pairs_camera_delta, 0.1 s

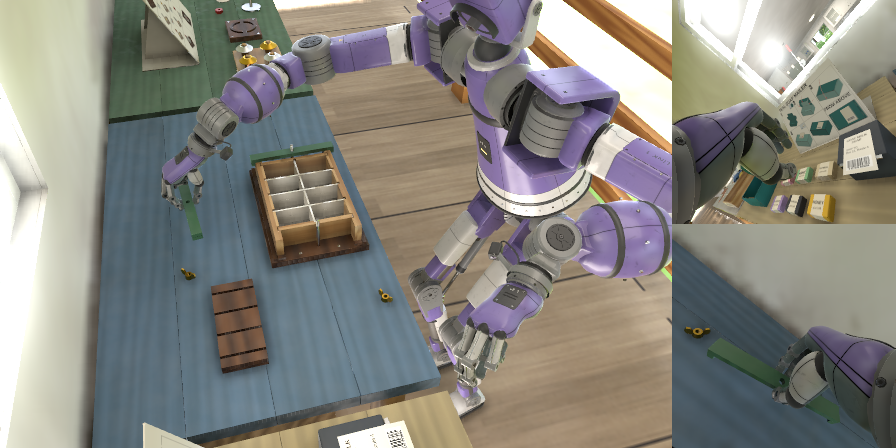R -349 -53 1343, 0 73 69, -94 23 -24, 19, tips 15 28 124, 24 62 126, 6 63 125, -10 38 62. L 199 213 822, -21 96 19, 66 0 75, 22, tips 15 -28 124, 23 -65 125, 7 -66 125, -10 -40 66. Base. Camera 946, 0 -73 -69

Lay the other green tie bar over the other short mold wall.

R: position x=+13 y=-31 z=-34 rotation rx=+0.0 ry=-2.8 rz=-2.7 grip=-15 thumb thumb_x=+2 thumb_y=+15 thumb_z=-5 index index_x=-1 index_y=-9 index_z=-2 middle middle_x=+0 middle_y=-6 middle_z=-3 ring ring_x=+0 ring_y=+1 ring_z=+0 | L: position x=+0 y=+0 z=+0 grip=+1 thumb thumb_x=+0 thumb_y=+0 thumb_z=+0 index index_x=+0 index_y=+0 index_z=+0 ring ring_x=+0 ring_y=+1 ring_z=-1 | base forward=+0 left=+0 turn_left=+0.0
